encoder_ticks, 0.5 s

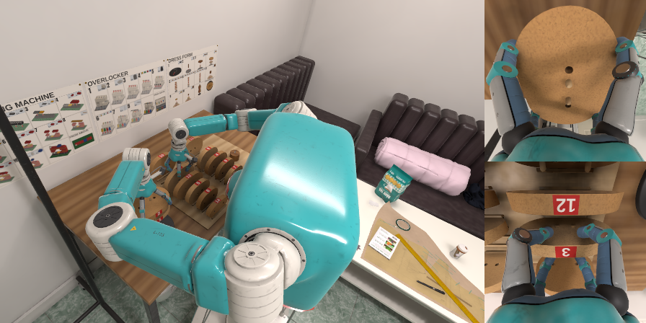R joints 41 44 -46 91 59 -89 16, 466 -279 111, 1 1 -100, 89 46 1, 51, tips 0 -32 123, 32 0 123, 0 32 123, -32 0 123. L joints 75 9 -75 64 -103 83 -86, 462 -24 159, -3 0 -100, -90 -44 3, 126, tips 0 80 118, 77 0 119, 0 -75 120, -78 0 118. Torso joints 528. Base. Camera 58 477 917, 13 -75 -65, -95 -28 13
2510,2553,1520,3080,2724,1033,2225,51,0,-32,123,32,0,123,0,32,123,-32,0,123,2902,2154,1197,2779,871,2989,1074,126,0,80,118,77,0,119,0,-75,120,-78,0,118,528,0,0,2048

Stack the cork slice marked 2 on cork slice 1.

2510,2552,1520,3080,2723,1033,2225,51,0,-32,122,33,0,123,0,32,123,-33,0,122,2899,2153,1194,2770,869,2984,1066,126,0,38,125,16,0,120,0,-15,121,-15,0,121,528,0,0,2048
